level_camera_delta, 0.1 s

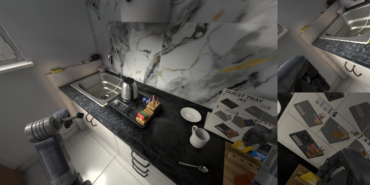R 567 524 247, -7 99 -10, 60 12 79, 1, tips 15 39 124, 24 55 125, 7 55 126, -10 40 63, -21 39 57. L -383 467 334, -12 97 22, 48 25 -84, 0, tips 21 -44 80, 17 -48 125, 6 -44 74, -10 -40 66, -22 -39 60. Base. Camera 1473, 0 61 80, 100 0 0

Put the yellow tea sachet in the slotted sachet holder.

R498470501501501500499t501512496i499495498m499494497r500500498l500500498 L500500500500500500500t501500500i500500500m500500500r500500500l500500500 B500500500
